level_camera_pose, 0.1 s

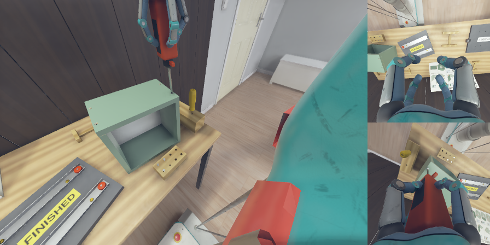R -43 74 344, -2 100 2, -87 -1 -49, 34, tips 0 -25 120, 24 0 120, 0 23 122, -24 0 122. L -394 -61 -106, 1 100 0, -5 0 -100, 48, tips 0 31 123, 31 0 123, 0 -30 123, -30 0 123. Base. Head -46 46. Camera 461, 0 72 70, 100 0 0
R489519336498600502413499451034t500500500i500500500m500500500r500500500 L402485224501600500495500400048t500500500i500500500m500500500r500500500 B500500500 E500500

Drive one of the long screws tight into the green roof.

R490523336500600501412500453019t500541469i452500451m500451447r550500447 L401485224501600499495500400048t500501500m500499500r499500500
